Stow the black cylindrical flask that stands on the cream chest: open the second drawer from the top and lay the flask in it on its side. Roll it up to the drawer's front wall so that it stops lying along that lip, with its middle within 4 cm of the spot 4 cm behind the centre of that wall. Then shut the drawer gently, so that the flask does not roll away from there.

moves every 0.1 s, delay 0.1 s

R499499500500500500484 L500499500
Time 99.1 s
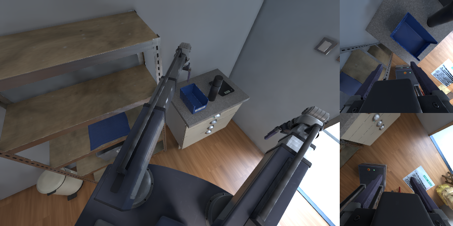C556 R643675323500600500595500470080e624612307 L523675443500600500595500470080e515612419

R498499506502501501500 L503499495500501500500
R495499515505501503500 L508499487500502500500
R491498530510503506500 L516499476500504500500
R486495545515504508500 L523499465500505500500
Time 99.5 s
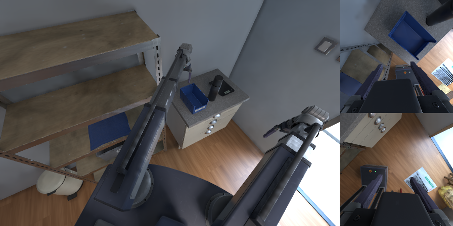C556 R642675329496600506595505468080e625612309 L526675439500600500595500467080e518612415

R481491559519506512500 L526499457500506500500
R478485568522508515500 L523499452500506500500
R477478572524509518500 L513499449500506500500
R477471574524510519500 L501499446
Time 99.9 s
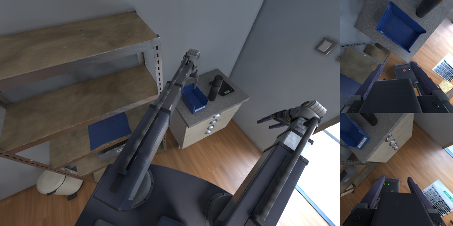C556 R634670354481592533588531464064e628612316 L535675421500600500592500460080e525612398

R478464572524510521500 L490499446500502499500
R479459569523510522500 L485499447500502499500
R482454565522510523500 L482499447
R485450561521510524500 L481499447
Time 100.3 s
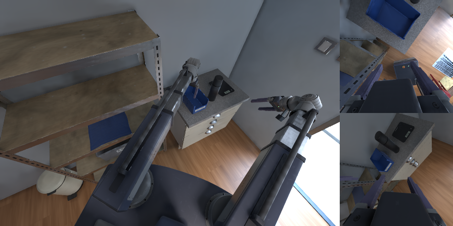C556 R626656380464570561570564468064e631612324 L530675401500600501590500457080e519612378

R488446557520509525500 L479499448
R491443552519509526500 L478499449
R496441547518508527500 L476499450
R500439543518508528500 L475499450
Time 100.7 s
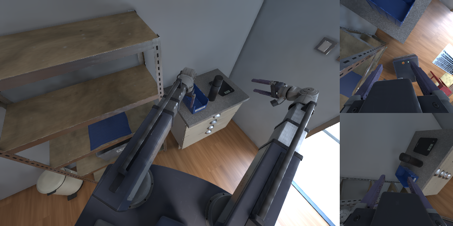C556 R623637401454539580540589480064e635612333 L522675381500600501590500457080e511612358

R503442537516507527500 L473499451
R505448529514506524500 L473499454
R506458522511504519500 L476499461499499500500
R506467515508503515500 L481499471
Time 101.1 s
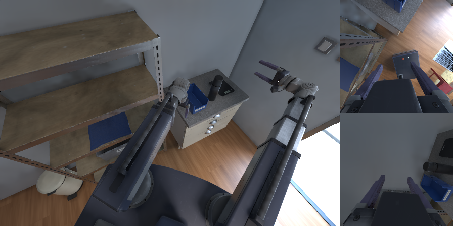C556 R625618413453508588508600495064e637612340 L512675363501600500590500457080e501612340

R504479509505502509500 L488499484499499501500
L494499493
hold
L500499500
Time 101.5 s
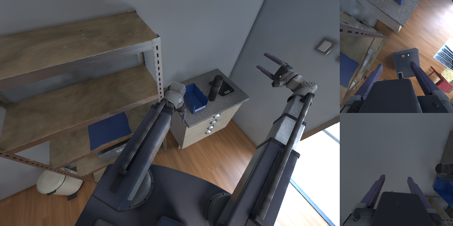C556 R626613416454500589500600500064e638612342 L509675359500600500591500458080e498612336

R499498499500500500500
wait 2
R500500500 L499500500
R500502500 L499502500
R500506500e500507500 L500506500e500507500
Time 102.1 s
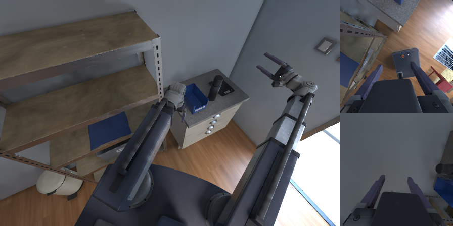C556 R626613416454500589500600500064e638612342 L509675359500600499591500458080e499612337

R499510500e500511500 L500511500e500511500
R499514500e500515500 L500515500e500515500
R499518500e500519500 L499518500e499519499
R499521500e500521500 L499522500e499521499
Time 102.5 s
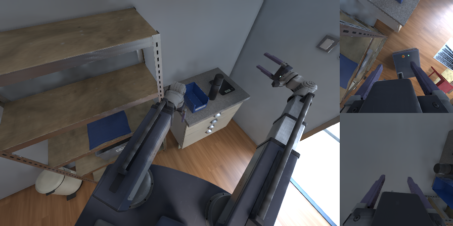C556 R626613416454500589500600500064e638612342 L509675359500600499591500458080e499612337

R500524500e500524500 L499525499e500524499
R500527500e500525500 L500528499e500525499
R500531499e500525500 L500531500e500525500
R499529499e499525499 L500531500e500525500
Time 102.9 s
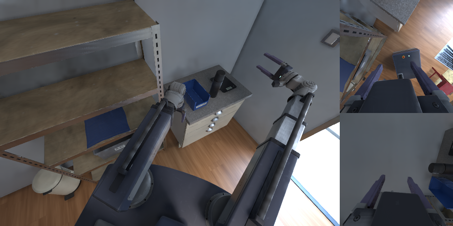C556 R626613416454501589501600499064e638612342 L509675359500600500591500458080e499612337

R499528500e499525500 L499531500e500525500
R499526500e500525500 L499530500e500525500
R499527500e500525500 L500531500e500525500
R500526500e500525500 L500531500e500525500
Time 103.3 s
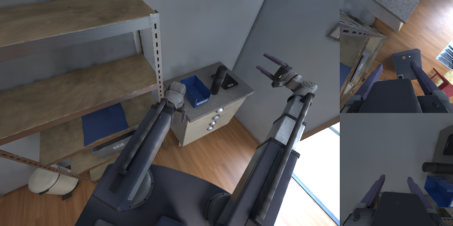C556 R626614416454502589501600498064e638612342 L509675359500600500591500458080e499612337

R500526500e500525500 L500530500e500525500
R500526500e500525500 L499530500e499525500
R499526499e499525499 L499530500e499525500
R499526499e499525500 L499530499e500525499
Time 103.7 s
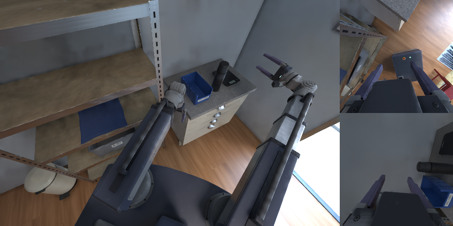C556 R626614416454502589501600498064e638612342 L509675359500600500591500458080e499612337

R499526500e500525500 L500531499e500525499
R500527500e500525500 L500531500e500525500
R500527500e500525500 L500531500e500525500
R499526500e500525500 L500530500e500525500
